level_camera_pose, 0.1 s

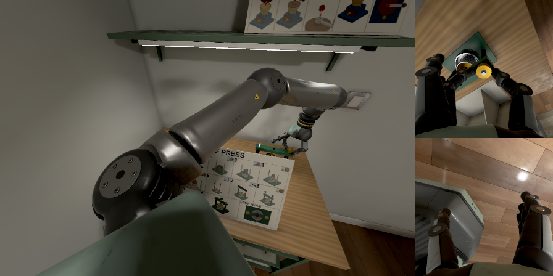R 199 1124 -373, 14 99 -6, 12 -7 -99, 126, tips 0 -75 145, 23 74 147, 0 74 147, -23 74 147. L 412 488 483, 0 100 0, 54 0 -84, 28, tips 0 23 145, 23 -78 145, 0 -22 146, -23 -84 143. Base. Head 58 41. Camera 1500, 0 65 76, 100 0 0
R550781157514599494512493401126t500500500i500500500m500500500r500500500 L603622371500600500554500416028t500500500i500500500m500500500r500500500 B500500500 E500500

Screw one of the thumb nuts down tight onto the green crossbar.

L603621371500600500553500415038t500507500i500489494m500494500r500492495 E499500
